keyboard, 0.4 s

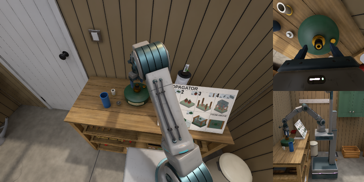R 4 603 604, 0 100 0, 77 -1 64, 78. Base. Head 6 49. Camera 1552, 0 75 66, 100 0 0

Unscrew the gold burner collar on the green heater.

> f41
